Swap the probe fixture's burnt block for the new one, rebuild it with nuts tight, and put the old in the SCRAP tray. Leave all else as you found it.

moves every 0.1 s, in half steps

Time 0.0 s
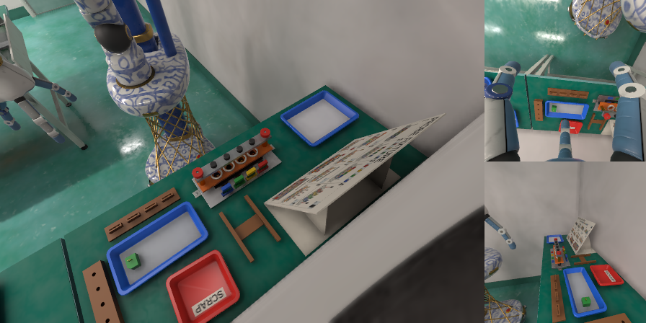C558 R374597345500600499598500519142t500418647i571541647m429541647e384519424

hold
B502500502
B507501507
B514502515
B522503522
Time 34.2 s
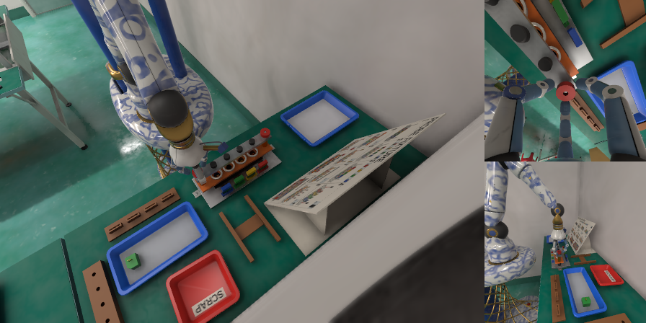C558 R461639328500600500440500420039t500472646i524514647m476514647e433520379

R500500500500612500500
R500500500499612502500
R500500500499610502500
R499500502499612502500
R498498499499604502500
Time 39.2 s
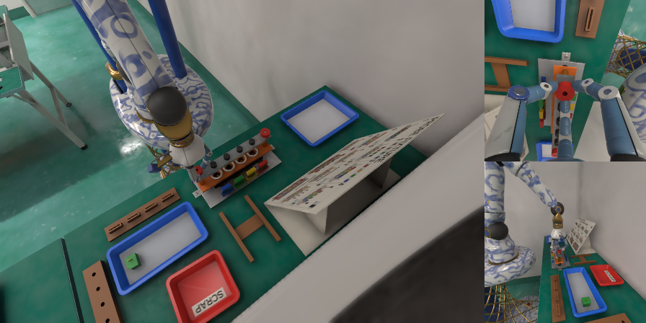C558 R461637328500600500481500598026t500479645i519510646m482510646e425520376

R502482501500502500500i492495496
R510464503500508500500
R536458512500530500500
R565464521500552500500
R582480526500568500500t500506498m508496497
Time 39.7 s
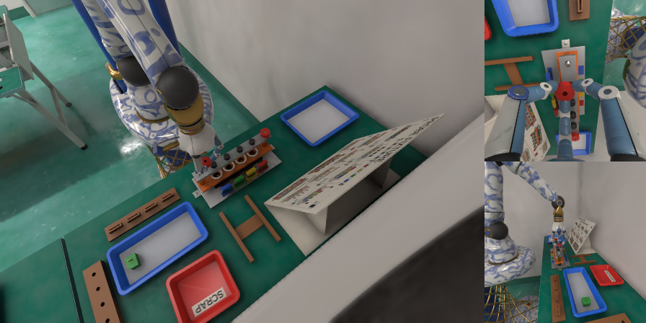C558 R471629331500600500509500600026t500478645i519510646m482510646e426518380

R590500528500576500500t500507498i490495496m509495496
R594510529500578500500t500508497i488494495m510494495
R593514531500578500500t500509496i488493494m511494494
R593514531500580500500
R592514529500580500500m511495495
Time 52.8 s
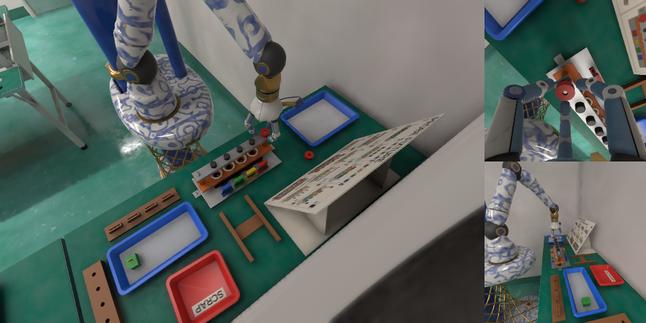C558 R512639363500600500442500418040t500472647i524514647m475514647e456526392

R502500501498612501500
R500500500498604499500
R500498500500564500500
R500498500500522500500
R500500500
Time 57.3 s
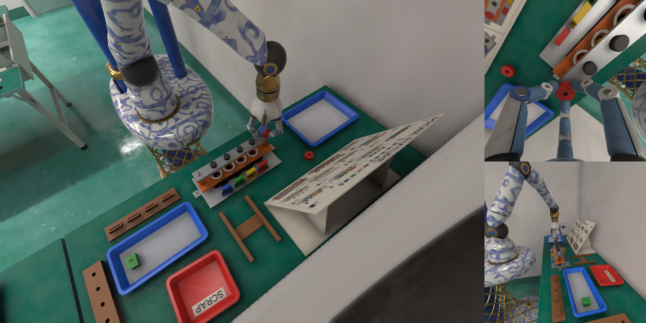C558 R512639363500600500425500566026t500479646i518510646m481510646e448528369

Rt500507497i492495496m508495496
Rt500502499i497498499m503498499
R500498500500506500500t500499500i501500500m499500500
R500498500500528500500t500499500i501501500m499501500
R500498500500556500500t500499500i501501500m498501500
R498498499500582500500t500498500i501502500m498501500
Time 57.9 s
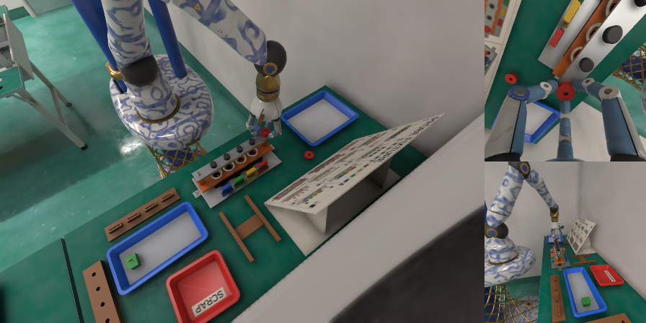C558 R512639363500600500441500581030t500478646i521510647m480511646e448527370

R498500499500602500500t500496500i503503500m496502500
R499500502499610502500
R499500502499612502500t500497500m498501500
R500500500499612502500t500498500m499501500
R501500498500612500500
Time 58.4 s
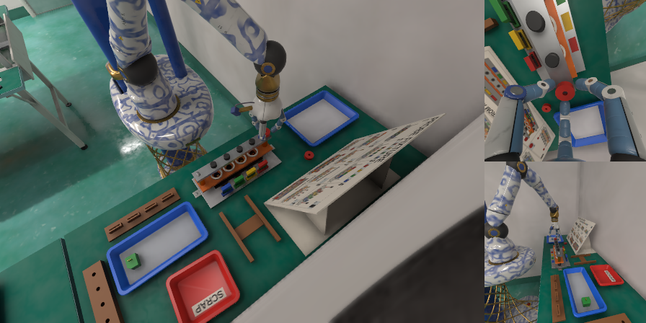C558 R512639363500600500537500593038t500473646i523513647m476513646e450526376

R501500498500612500500
R500500500499610502500
R499498502499610502500
R500498500498612501500
R500500500498612501500
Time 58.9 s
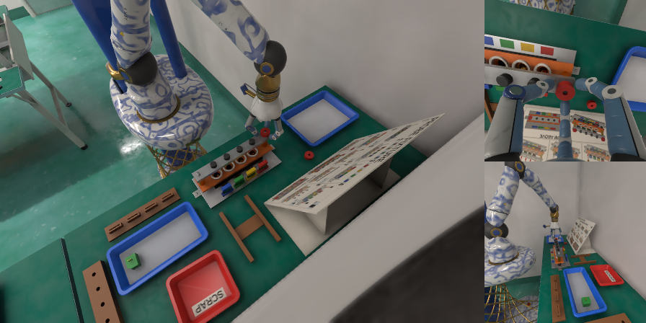C558 R512639363500600500599500514039t500472646i524513647m476514646e452526382

R500500500500612500500
R500500500500610500500
R498500499500610500500
R500500500499612502500
R500498500498612501500
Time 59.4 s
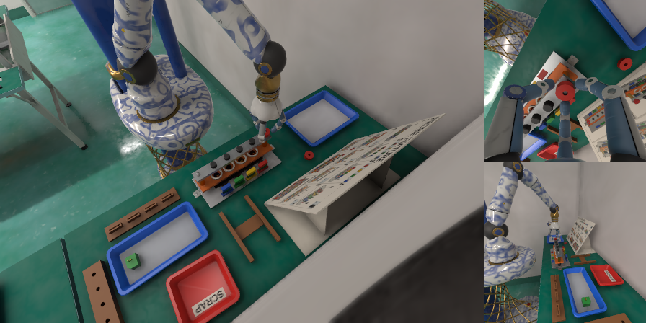C558 R512639363500600500561500421039t500472646i524513647m476514646e454526386

R500498500498612499500
R500500500498612499500
R500500500500610500500
R500500500500612500500
R498500499499612502500
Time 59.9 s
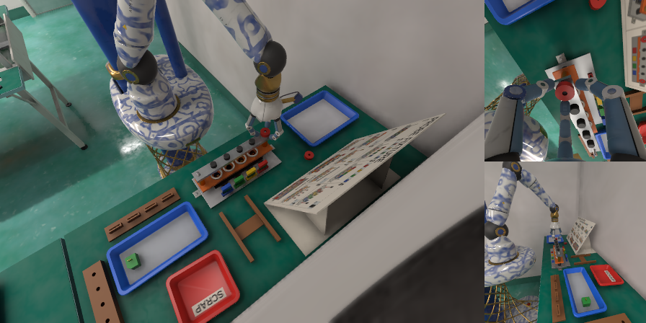C558 R512639363500600500461500408039t500472646i524513647m476514646e455526391

R500500500499612502500
R502500501498612499500
R500500500498604499500
R498500501499564502500
R500500500499524502500e505502512
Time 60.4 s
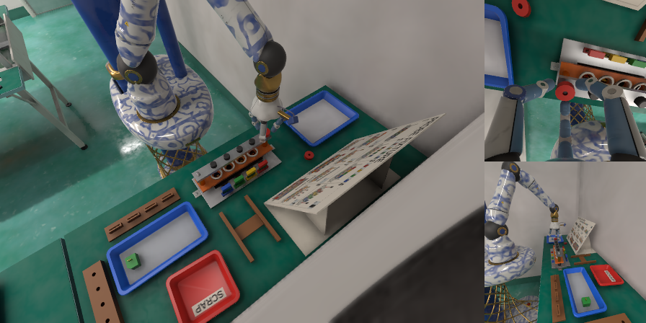C558 R512639363500600500403500474039t500472646i524513647m476514646e457526396

R500498500
hold
Rt500503500i498499500m502499500
R500500500t500508500i493496500m507496500
Rt500512500i490494500m510495500
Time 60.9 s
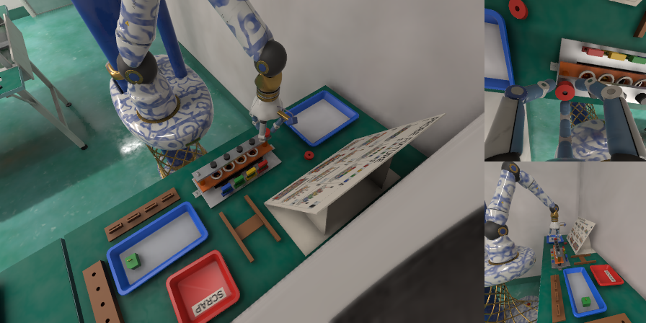C558 R512639363500600500403500476034t500476647i522512647m478513646e458526397

Rt500510500i490495500m510494500
Rt500502498i497499498m502499498
Rt500505495i492495494m507496494
Rt500509494i488493492m512493492
Rt500506497i493496496m507496496
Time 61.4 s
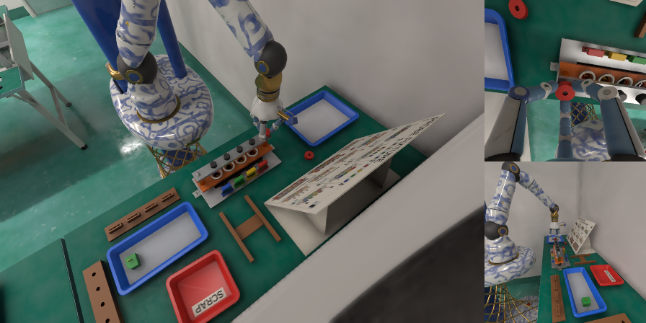C558 R512639363500600500403500476026t500479646i518510646m482510645e458527397

R500498500501492498500
R500498500501454498500
R500496500500414500500
R500496500500396500500t500506498i493495496m508497497
R500496500502392501500t500507497i491494495m509496496
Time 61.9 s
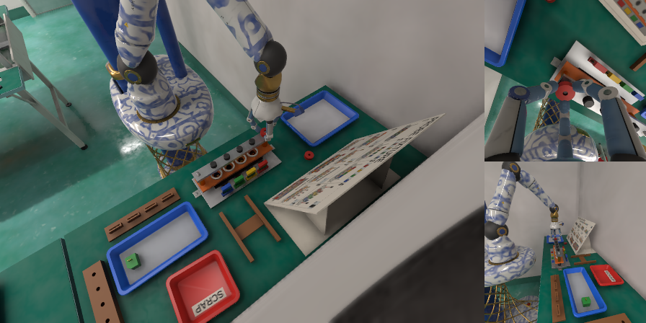C558 R512639363500600500429500430026t500479646i518511646m481510646e456526394

R501496498502392499500t500508496i490492494m511495495
R500496500501392498500
R498496499501390498500m512496495
R500496500500392500500
R500496500502392501500
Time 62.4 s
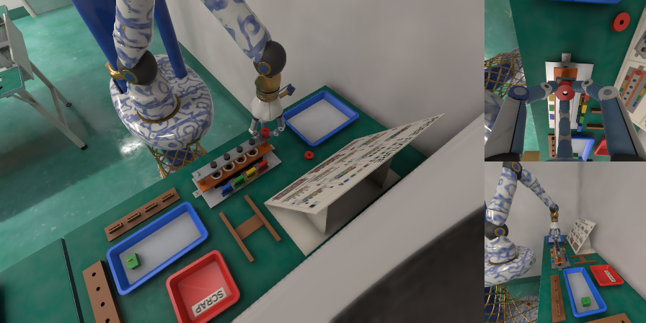C558 R512639363500600500523500403026t500479645i518510645m481510645e454525389

R500496500502392499500
R500496500502392499500
R500496500500392500500
R500496500500392500500
R500496500502392499500
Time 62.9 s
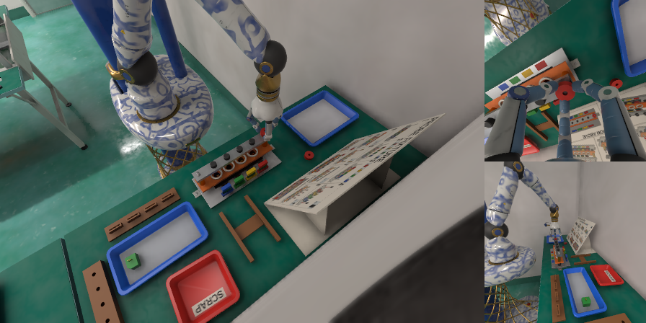C558 R512639363500600500595500469026t500479645i518510645m481510645e452525384

R500496500502390499500
R500494500500392500500
R500496500500392500500
R500496500501392498500
R500496500502392499500
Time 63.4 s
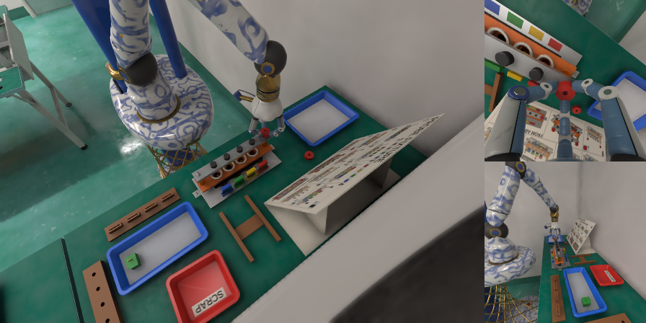C558 R512639363500600500576500565026t500479645i518510646m482510645e450526378

R500496500502392501500e495500488
R500496500500392500500
R500494500501392498500
R500494500501390498500
R500496500500392500500t500508497i489492494m511496495
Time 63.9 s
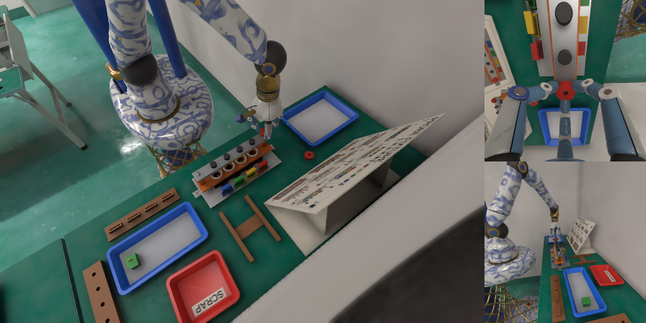C558 R513639363500600500484500599026t500479645i518510646m482510645e449527374

R498496499500392500500
R498494499501400498500
R498494499501438498500
R500496500500478500500
hold
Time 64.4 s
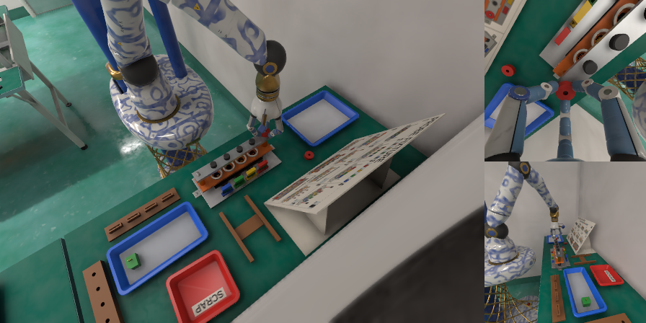C558 R513639363500600500425500566026t500479645i518510646m482510646e448528369

hold
Rt500505498i493494496m507498497
R498498499500504500500t500502499i498498499m502499499
R498498499500528500500t500499500i501500500m499500500
R498498499500556500500t500499500i501501500m499500500
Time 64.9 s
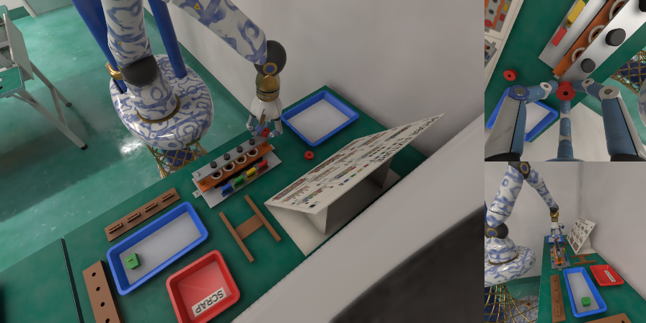C558 R512639363500600500435500576028t500478646i520510646m481511646e448527370

R500498500499582502500t500498500i501501500m499501500
R500500500499602502500t500498500i502502500m498501500
R500500500500610500500t500497500i502502500m497501500
R500500500500612500500t500498500m498501500
R500498500499612502500t500498500i502501500m498501500
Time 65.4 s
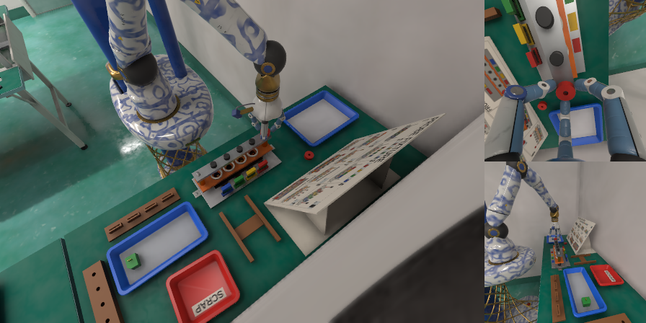C558 R512639363500600500527500596035t500475646i522513646m478512646e449526375

R500500500499612502500m498501500
R500500500499612502500t500498500
R499500502500612500500t500498501i501501501
R500500500498610499500m499501501
R498498499499612502500
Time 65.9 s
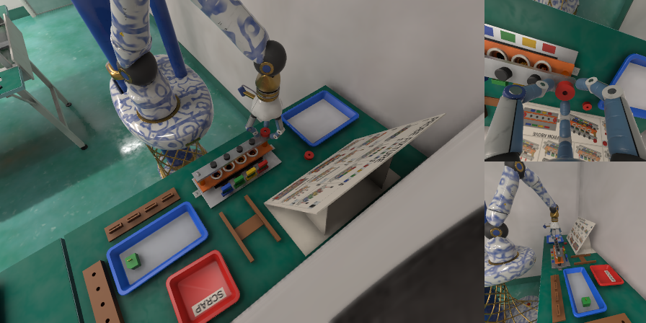C558 R512639363500600500597500524040t500472647i524514647m476514646e451525381

R500498500499612502500
R500500500498612499500
R500500500498612499500
R498500499500612500500
R500500500500610500500
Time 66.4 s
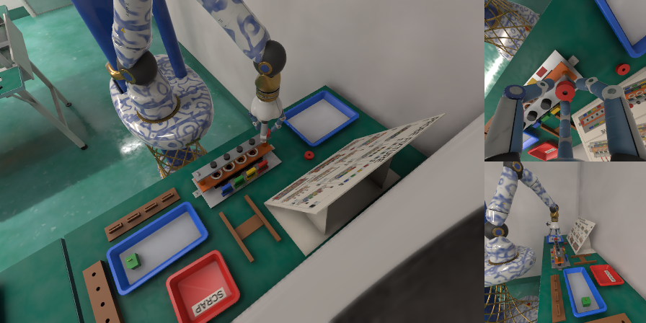C558 R512639363500600500568500427040t500472647i524514647m476514647e453525386

R500500500499610502500
R500498500499612502500
R500498500500612500500
R500500500498612499500
R500500500498612501500
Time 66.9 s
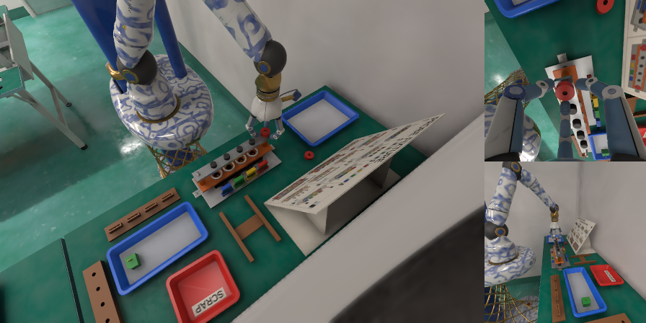C558 R512639363500600500471500404040t500472647i524514647m476514647e455526390

R500500500499612502500
R500500500500612500500
R498500499498612499500
R498500501498602501500e509504527
R500500500500564500500
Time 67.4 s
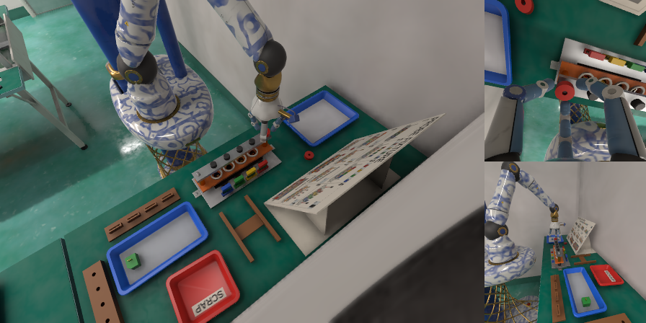C558 R512639363500600500404500472040t500472647i524514647m476514647e457526396

R502500501500522500500
hold
hold
Rt500503500i497498500m503498500
Rt500509500i492495500m508495500
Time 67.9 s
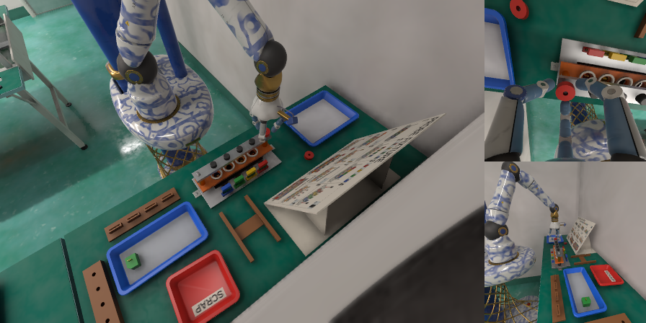C558 R512639363500600500403500476037t500474647i523513647m477513647e458527397

Rt500512500i489493500m511494500
Rt500503500i497498499m503498499
Rt500503498i493496496m507496496
Rt500507495i488493493m512493493
R500498500500494500500t500510494i486492492m514492492
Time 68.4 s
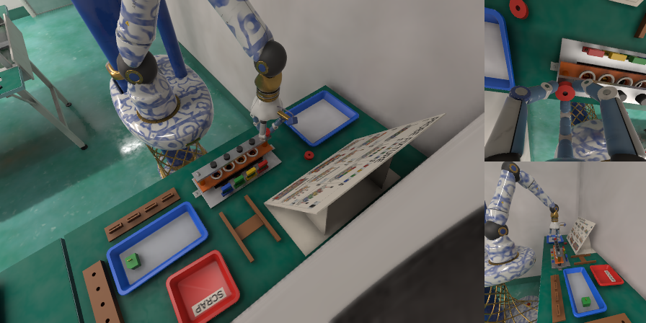C558 R512639363500600500403500475026t500479646i518510647m482511646e458527397

R500496500500456500500t500509496m513492493
R500496500501414498500
R500496500501394498500
R500496500500392500500i488492494
R500494500500392500500m513494494
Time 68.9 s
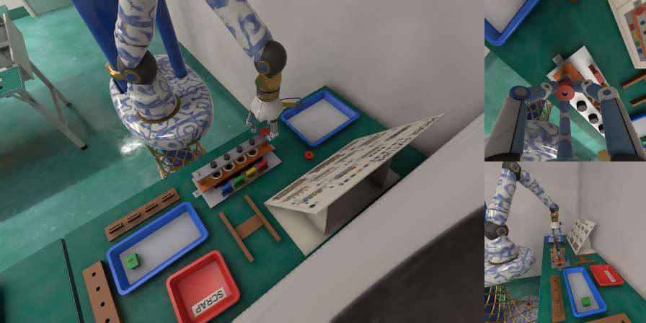C558 R512639363500600499453499412026t500479646i517511646m481510646e456526393

R500494500502390499500
R500494500502392499500
R500494500500392500500
R499496502500392500500
R500496500502392499500
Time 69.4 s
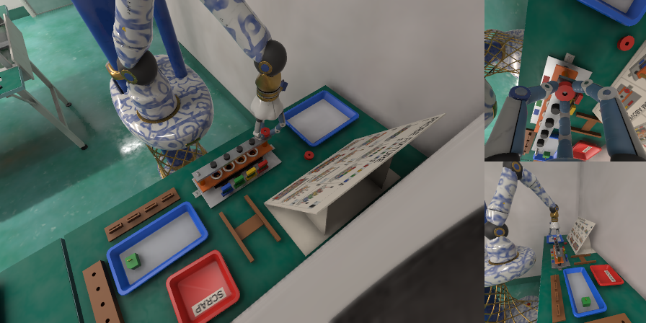C558 R512639363500600500551500414026t500479646i517511646m481510646e454525388

R500494500502392499500i489491494
R500494500500392500500
R500496500500392500500
R498496499502392501500
R498494499502392501500
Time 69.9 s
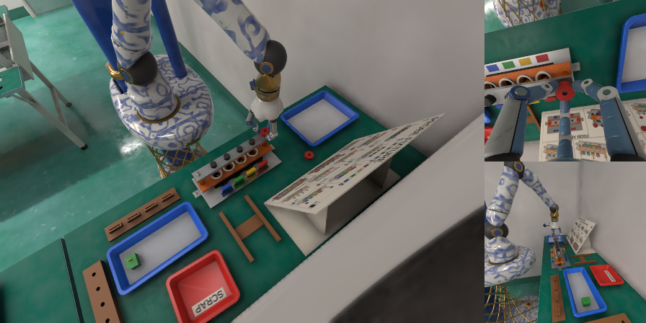C558 R512639363500600500600500499026t500479646i518510646m482510646e452525383

R500494500501392498500
R500496500501390498500
R500494500500390500500
R500494500502392501500
R500496500502392501500
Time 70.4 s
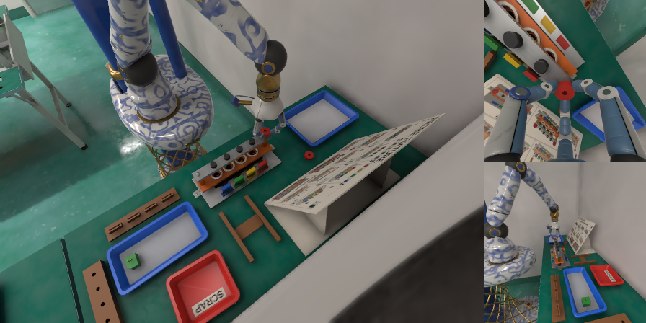C558 R513639363500600500553500585026t500479646i518510647m482510646e450526378

R498496499501392498500e493500488
R500494500501392498500
R500494500500392500500
R500494500500390500500
R500494500501392498500
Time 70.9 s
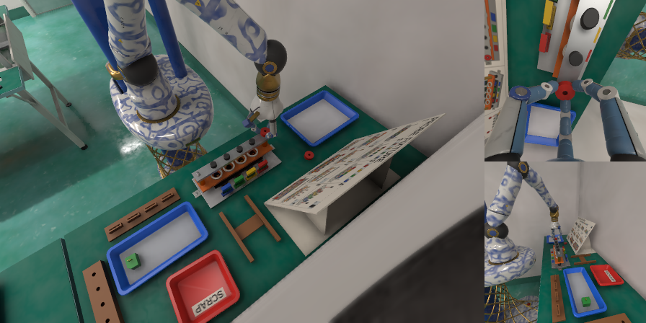C558 R512639363500600500455500589026t500479646i518510647m482511646e449527373

R500494500502400499500
R500494500500436500500
R500496500500478500500t500510495i488491493m511492494
hold
hold
Rt500507497i491493495m508494496
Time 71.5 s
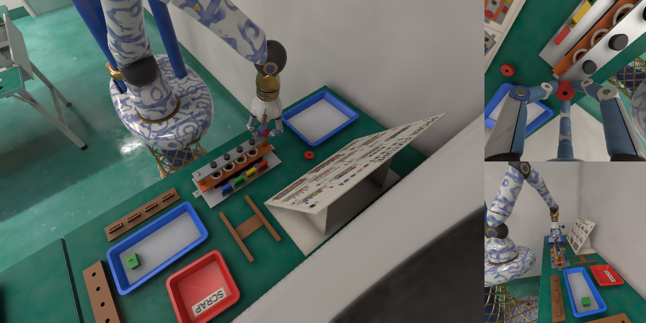C558 R512639363500600500425500566025t500479646i518510647m482510646e448528369

R500496500500504500500t500502499i497498499m503498499
R500496500500528500500t500499500i501500500m499500500
R500498500500556500500t500499500i501501500m499501500
R500498500498584499500t500498500i501501500m498500500
R500500500499602502500t500498500i501502500m498501500
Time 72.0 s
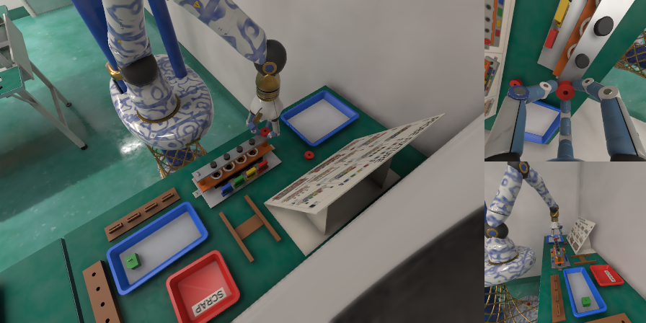C558 R513638363500600500455500590030t500477646i521511647m481512647e448527372

R499500502499610502500t500495500i505503500m496502500
R500500500499612502500t500496500i505504499m496502500
R498500499500612500500i503502499
R498500499500612500500
R500500500499612502500
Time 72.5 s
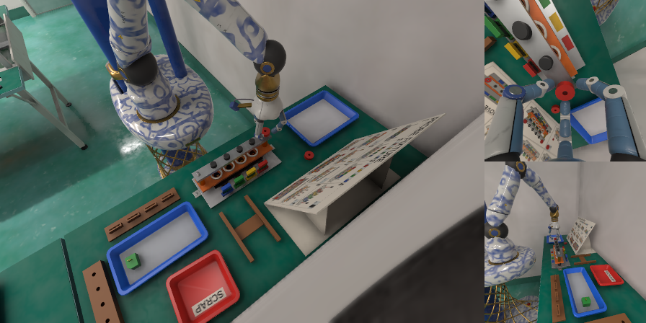C558 R512639363500600500556499583040t500472646i525514646m476514647e450526378

R500498500499612502500
R500498500498610501500
R500500500498612501500
R500500500500612500500
R500500500500612500500
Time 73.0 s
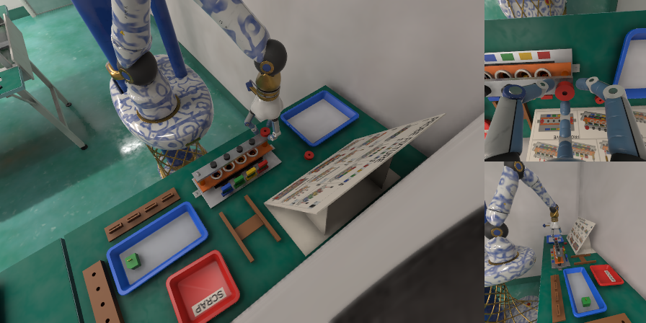C558 R512638363500600500600500492040t500472646i525514646m476514647e452525383

R500500500500612500500
R500500500499612502500
R498498499499610502500
R500500500498610499500
R500500500498612499500
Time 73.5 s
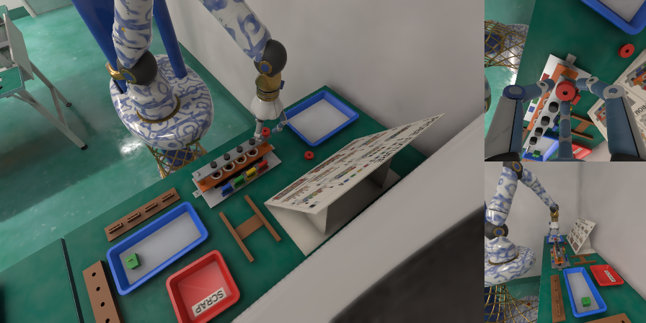C558 R512638363500600500543500410040t500472646i525514646m476514647e454525387

R500500500500612500500
R500500500500610500500
R500500500499612502500
R498498499499612502500e511502526
R500498500498610501500
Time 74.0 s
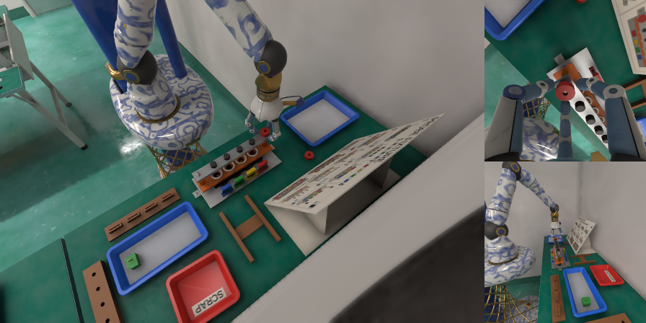C558 R512638363500600501442500419040t500472646i525514646m476514647e456526393

R500500500498610501500
R500500500498604499500
R498500499500566500500
R498500499500522500500
hold
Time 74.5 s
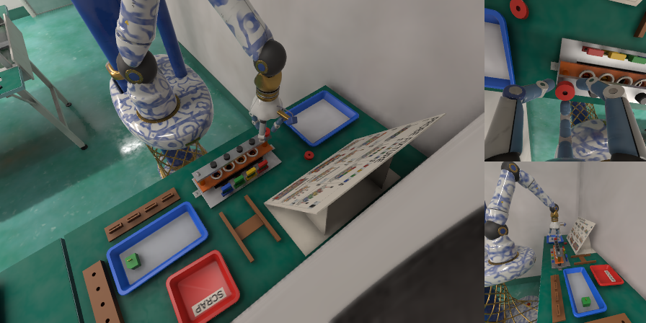C558 R512639363500600500403500476040t500472646i525514646m476514647e457526397

hold
R500498500t500502501i498499501m503498500
Rt500507501i493497501m508496500
Rt500511500i490495500m511494500
Rm507496500
